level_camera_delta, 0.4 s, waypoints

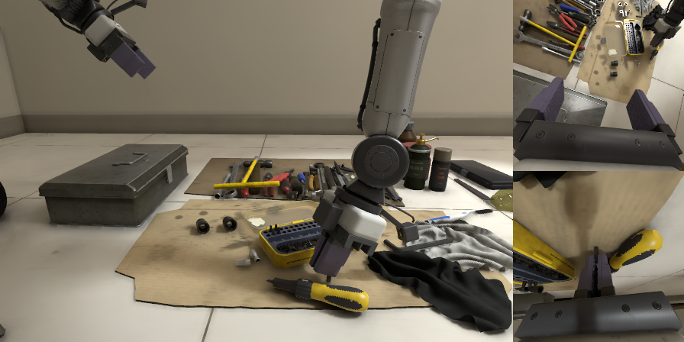R 102 284 418, -41 90 -12, 28 0 -96, 4. L -242 -6 696, 66 75 2, 10 -6 -99, 94. Base. Camera 322, 0 31 95, 100 1 0

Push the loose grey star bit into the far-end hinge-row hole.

R481464517500501499496 L500500500 B499500500
